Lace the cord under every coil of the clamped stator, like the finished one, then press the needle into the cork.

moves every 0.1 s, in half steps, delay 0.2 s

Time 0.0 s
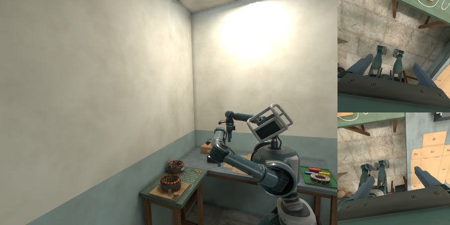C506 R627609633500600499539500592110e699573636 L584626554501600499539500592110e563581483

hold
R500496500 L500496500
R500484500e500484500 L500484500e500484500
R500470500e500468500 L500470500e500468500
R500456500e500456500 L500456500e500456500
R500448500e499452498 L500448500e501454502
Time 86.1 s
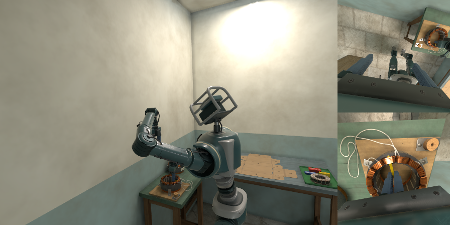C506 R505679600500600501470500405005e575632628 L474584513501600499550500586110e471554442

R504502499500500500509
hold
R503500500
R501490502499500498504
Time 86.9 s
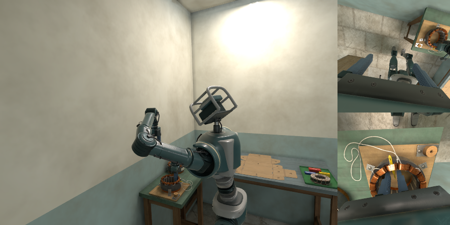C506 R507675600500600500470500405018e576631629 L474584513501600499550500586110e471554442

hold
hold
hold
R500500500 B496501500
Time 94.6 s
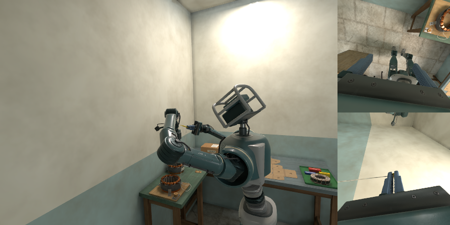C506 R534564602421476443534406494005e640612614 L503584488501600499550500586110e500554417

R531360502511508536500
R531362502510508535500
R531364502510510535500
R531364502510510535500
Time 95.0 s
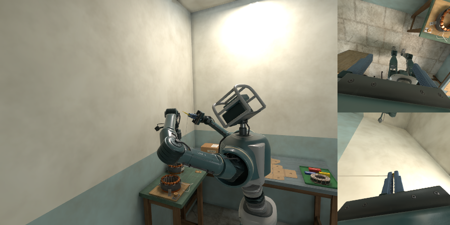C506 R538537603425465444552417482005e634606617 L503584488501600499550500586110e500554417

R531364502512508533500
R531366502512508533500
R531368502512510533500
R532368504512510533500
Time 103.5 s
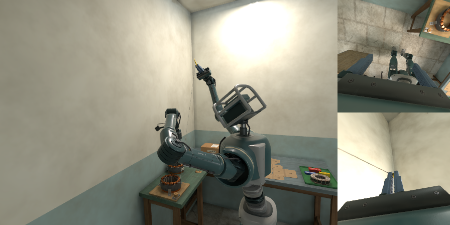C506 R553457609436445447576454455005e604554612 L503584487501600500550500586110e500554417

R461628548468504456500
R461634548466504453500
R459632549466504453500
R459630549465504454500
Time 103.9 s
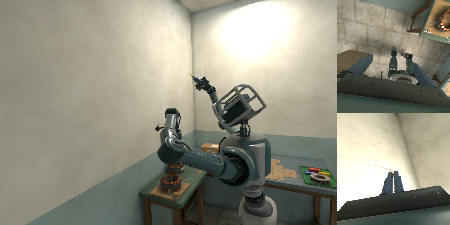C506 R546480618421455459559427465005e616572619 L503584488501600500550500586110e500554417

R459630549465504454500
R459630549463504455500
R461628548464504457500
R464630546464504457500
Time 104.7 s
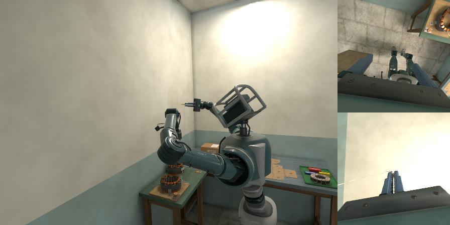C506 R531536636403497477500401512005e636585620 L503584488501600500550500586110e500554417

R491642511465500458500
R493644510465498458500
R494644512464500460500
R492644513464500460500
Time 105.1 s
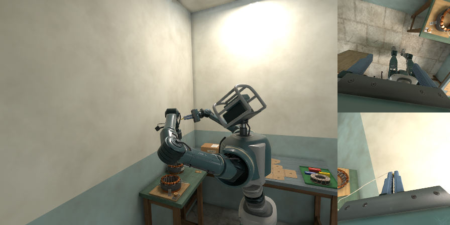C506 R529569639406522475469413539005e641588619 L503584488501600500550500586110e500554417

R493644510462500458500
R493642507464500460500
R496638501466500460500
R497630482470500465500
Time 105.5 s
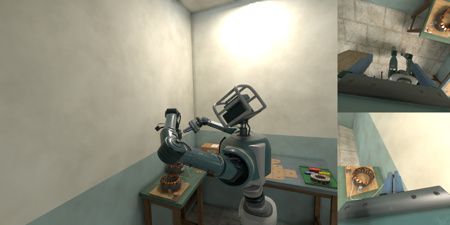C506 R528596641414539468450436558005e638592619 L503584488501600500550500586110e500554417

R499622461472500468500
R504612438475500471500
R507604421477500475500
R509600413478500476500
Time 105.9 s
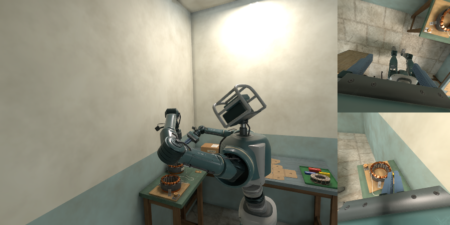C506 R529624631425551457437465569005e636596619 L503584488501600499550500586110e500554417

R506598409478500476500
R498590408482498478500e494512499
R488580408484498482500
R472566409488500487500
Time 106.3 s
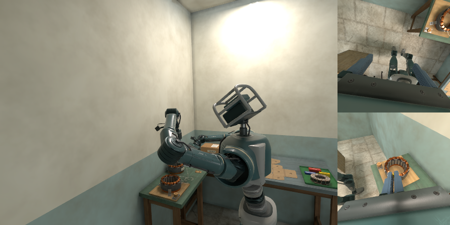C506 R529644612434556449432486572005e637599618 L503584488501600499550500586110e500554417

R459558409490500490500
R447544410494500492500
R442540409495500494500
R437536410496500495500
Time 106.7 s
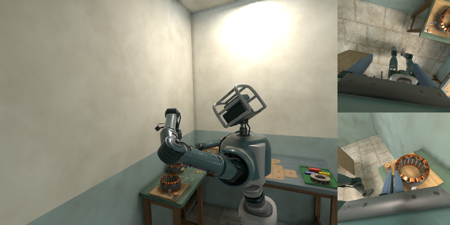C506 R522654596438557446432495573005e629605618 L503584488501600499550500586110e500554417

R440538413498500497500
R446538421498500497500
R454538432
R465536448497502500500
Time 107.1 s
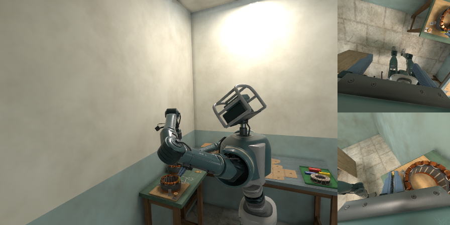C506 R509663575440558444431499573005e616611617 L503584488501600499550500586110e500554417

R477532465
R487524482499500498500
R496516491
hold
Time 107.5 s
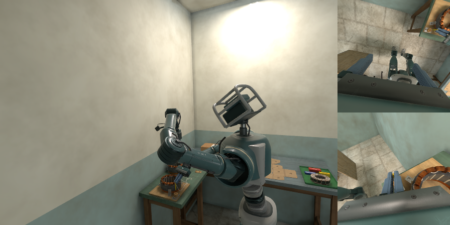C506 R504669569440557444432500573005e608615614 L503584488501600499550500586110e500554417

R500504500
hold
R500500500
hold
hold
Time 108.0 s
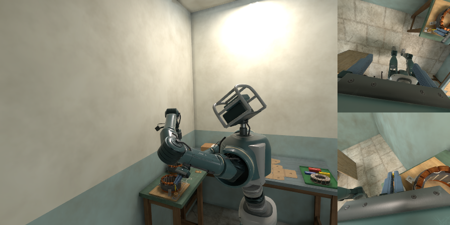C506 R504670568440557444432500573005e608616614 L503584488501600499550500586110e500554417

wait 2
R502504499
R503510498
R503514498
R500514500
R500516500
R500520500
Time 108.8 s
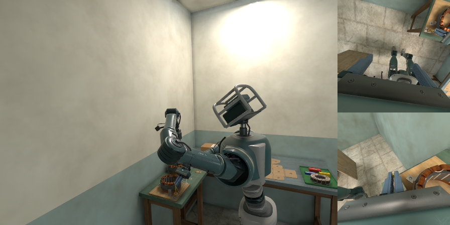C506 R505672568440557444432501573005e608617613 L503584488501600499550500586110e500554417

R500522500
R500522500
R500522500
R500522500
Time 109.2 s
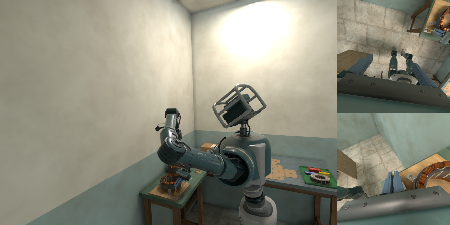C506 R505676568440557444432501573005e608619612 L503584488501600499550500586110e500554417

R501522502
R503524500
R502524499
hold
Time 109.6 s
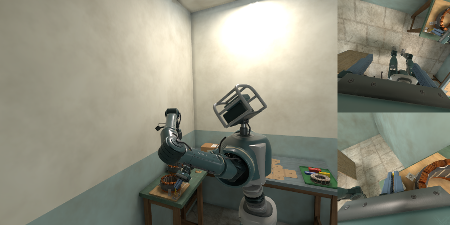C506 R505677568439556443432500573005e608621611 L504584487500600500550500586110e500554417

hold
hold
R503528500
R503532500
R503536500
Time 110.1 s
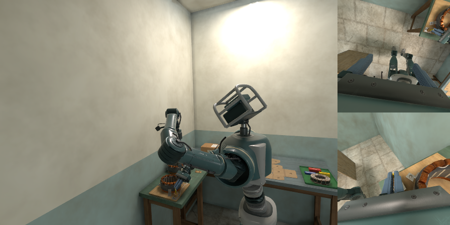C506 R504677568439556443432500573005e608621611 L504584487500600500550500586110e500554417

R503540500
hold
hold
R503522500502500496500
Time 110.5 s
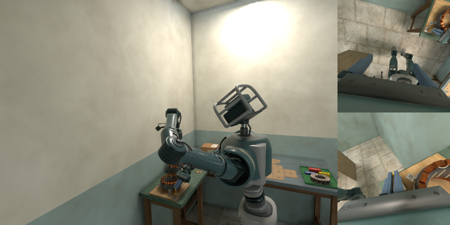C506 R504678568439554442432500573005e608622611 L504584487500600500550500586110e500554417

R502506499500500500517
R500502500
hold
hold
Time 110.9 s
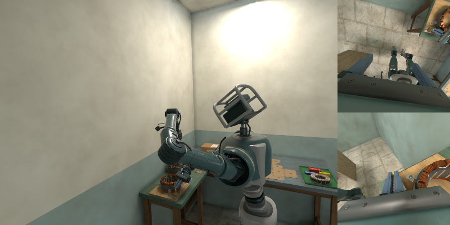C506 R505678568438553442431500573011e609623611 L503584488501600499550500586110e500554417

R503498500
R509490509
R517480517
R530464528
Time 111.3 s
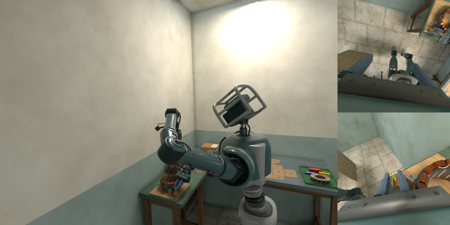C506 R505677569439554442432500573022e609621611 L503584488501600499550500586110e500554417

R543452536
R559434544
R570422543
R573414536
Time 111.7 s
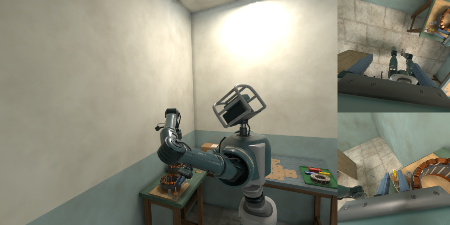C506 R512669575439554443432500573022e619614615 L503584488501600499550500586110e500554417

R569418527
R550436518
R533460511
R515480504
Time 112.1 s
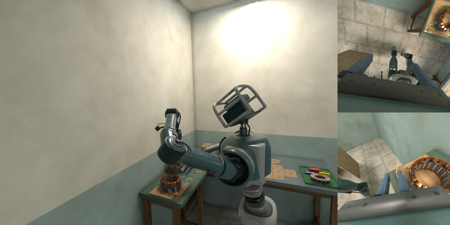C506 R527651582438554443432500573022e634603618 L503584488501600500550500586110e500554417

hold
hold
hold
hold
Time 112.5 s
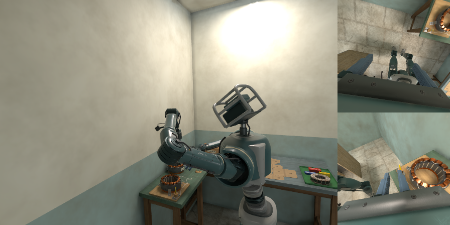C506 R529648583439554442432500573022e637602618 L503584488501600499550500586110e500554417

hold
R498502501
hold
hold
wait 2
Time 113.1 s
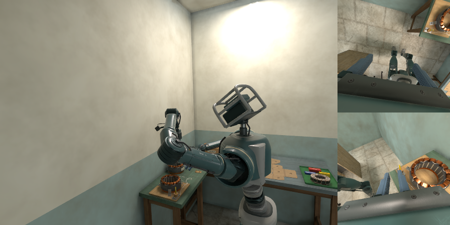C506 R529649583439554442432500573022e636602618 L503584488501600499550500586110e500554417

hold
hold
hold
hold
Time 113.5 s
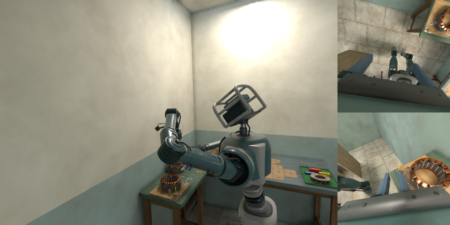C506 R529649583439554442432500573022e636602618 L503584488501600499550500586110e500554417

hold
hold
hold
hold
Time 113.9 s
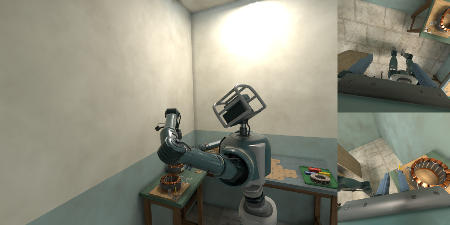C506 R529649583439554442432500573022e636602618 L503584488501600499550500586110e500554417

done
